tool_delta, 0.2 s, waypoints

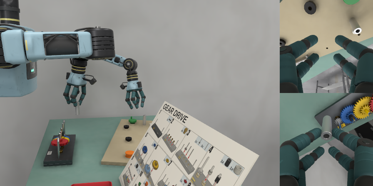R -285 231 1026, -16 99 5, -33 -1 -95, 14, tips 19 -15 132, 19 16 131, -19 11 130, -19 -11 130. L -7 286 1226, 19 97 -17, 61 3 80, 27, tips 19 22 131, 19 -22 131, -19 -21 131, -19 21 131. Base. Camera 424, 1 17 98, 100 -3 0

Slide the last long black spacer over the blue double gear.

R440499529500499500496t500501500i500498499m500500500r500500500 L492564526494487488500t500500500i500499500m500500500r500500500 B500500500
